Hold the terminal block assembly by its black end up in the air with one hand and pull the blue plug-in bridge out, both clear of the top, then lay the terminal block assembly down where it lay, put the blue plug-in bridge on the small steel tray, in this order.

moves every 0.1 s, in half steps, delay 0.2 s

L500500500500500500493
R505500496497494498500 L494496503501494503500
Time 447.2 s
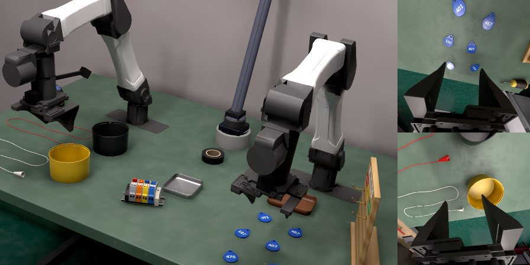C526 R421663572502600502584499446075 L546664494501600503584501447075

R514500487493484496500 L485492510503486504487
R522500480490474494500 L475484516503478506500
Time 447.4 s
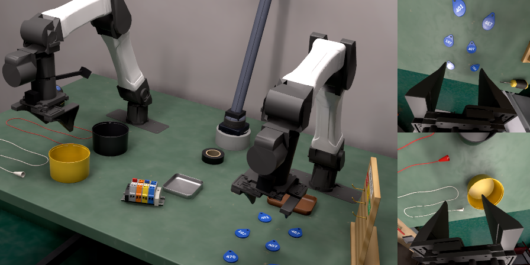C526 R421663572502600502585499447075 L546664494501600503584501447068

R532498472485466494500 L464478519503474511493
R536496468482462492500 L458474522502470513500
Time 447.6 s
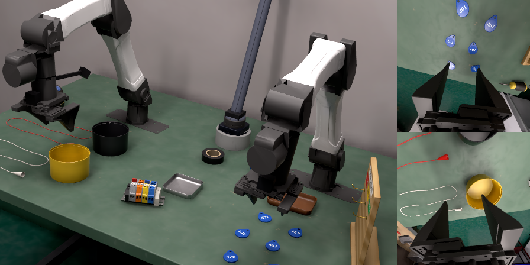C526 R422663571504600500587497451075 L545664495500600505587502451060

R538494464480460491500 L456470526502468513493
R536492465478458490500 L456464526502468513500
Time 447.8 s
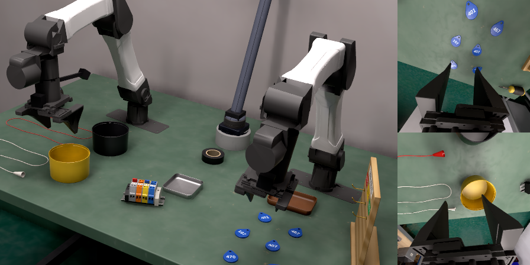C526 R425663568506600497592493461075 L542663497497600506591506459053

R535490467477458492500 L453462526504468514493
R536492468479460493500 L453462526504468514500
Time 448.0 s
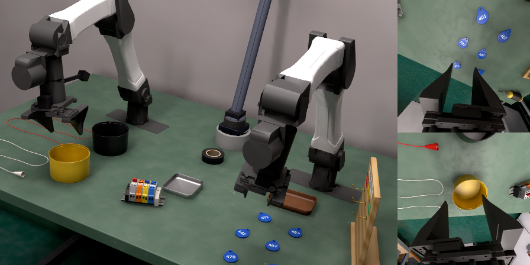C526 R428663565511599493596488473075 L538661499493600507595509469046

R539494467479460493500 L456462530504468514492
R539492467480458491500 L458462529505468512500
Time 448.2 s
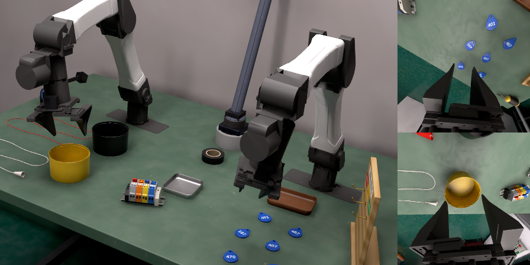C526 R431663562515598488598484487075 L534659501489599507597512480039

R538490469480458491500 L459462528507468513493
R536488468477460492500 L459464528509468512500
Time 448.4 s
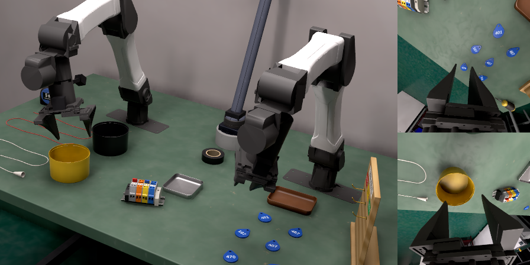C526 R434663559519597485598481500075 L530656503485599507598516490031

R535488462477460492500 L459464528511468513493
R536490460477460492500 L461462529511468513500
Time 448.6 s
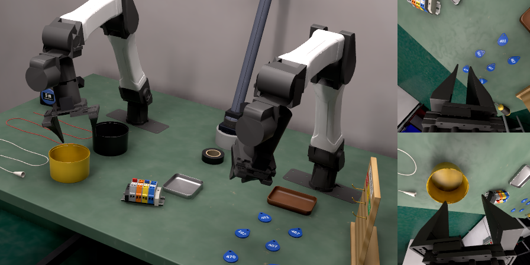C526 R438663557524596483597478513075 L527654505481598508598519501024

R535492458477460492500 L461460529512470511500
R534496460478458490500 L462458531512470511500
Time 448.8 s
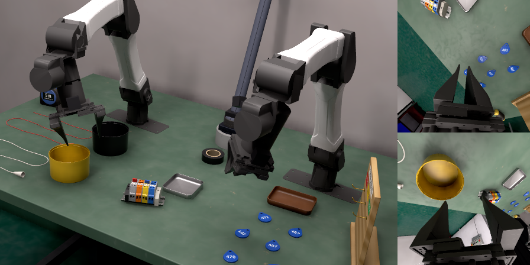C526 R441662555529594481593476526075 L523652508477597510597522512017

R532502463480458491500 L461458533512470511500
R533504466481460489500 L463456534512470511500
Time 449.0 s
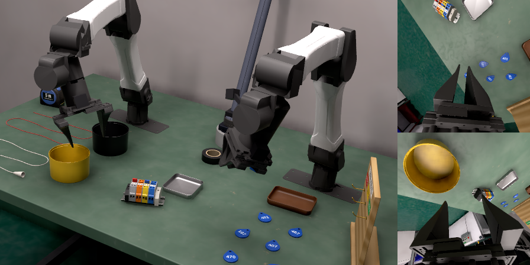C526 R444661552534591478589476540075 L520649510473596511594524523017

R536504468483460490500 L464460532515470511500
R538504464483460490500 L466464532517470510500
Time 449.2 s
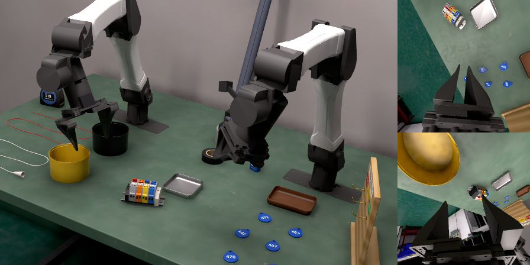C526 R447661549540589478582477552075 L517646512469594512591525533017

R538504464483458490500 L466466532518472508500
R538504464483458490500 L471466532518472508500
